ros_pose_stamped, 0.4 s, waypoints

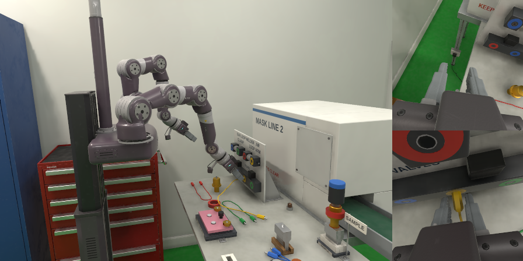R 556 34 81, 63 -1 -78, -1 -100 1, 26. L 379 319 237, 73 14 -67, 19 -98 0, 34. Base. Camera 69 -1228 594, 21 96 -19, 98 -22 -3
right_pose: {position: {x: 0.5558, y: 0.0342, z: 0.0812}, orientation: {x: 0.943, y: -0.002, z: 0.333, w: 0.006}}
right_gripper: {position: 0.0261}
left_pose: {position: {x: 0.3790, y: 0.3190, z: 0.2365}, orientation: {x: -0.911, y: -0.086, z: -0.402, w: 0.039}}
left_gripper: {position: 0.0340}
base: {forward: 0.0000, left: 0.0000, turn_left: 0.000}

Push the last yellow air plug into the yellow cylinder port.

right_pose: {position: {x: 0.5536, y: 0.0333, z: 0.0811}, orientation: {x: 0.944, y: -0.003, z: 0.330, w: 0.003}}
right_gripper: {position: 0.0474}
left_pose: {position: {x: 0.3787, y: 0.3189, z: 0.2367}, orientation: {x: -0.911, y: -0.086, z: -0.402, w: 0.039}}
